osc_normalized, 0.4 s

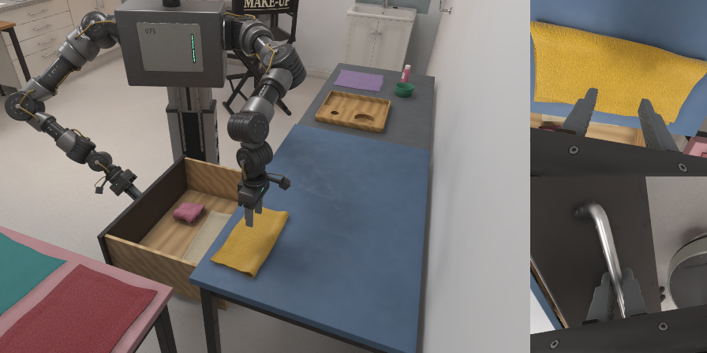R 358 -126 730, 27 70 -66, -23 -62 -75, 12. L 642 306 918, 0 -1 -100, 92 -39 0, 52. Base. Camera 1477 329 1668, -81 1 -59, -1 100 2

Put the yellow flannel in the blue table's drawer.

[0.000, 0.000, 0.000, 0.000, 0.000, 0.000, 1.00, -0.002, -0.008, -0.117, 0.000, 0.000, 0.000, 0.06, 0.000, 0.000, 0.000]
